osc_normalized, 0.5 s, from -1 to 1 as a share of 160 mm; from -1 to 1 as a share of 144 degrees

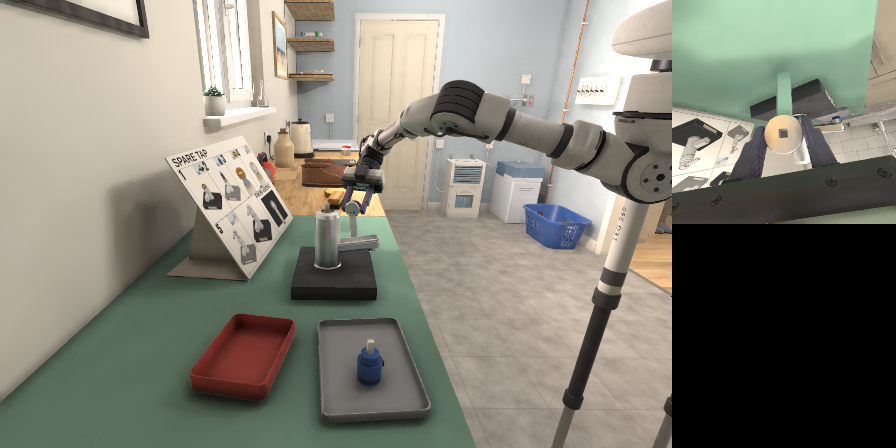R 788 -198 100, 24 75 -62, -95 30 -1, 41. Camera 766 718 383, 7 -94 -34, -100 -8 1

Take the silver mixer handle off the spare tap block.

[-0.024, -0.070, -0.030, 0.000, 0.000, 0.000, 0.27]
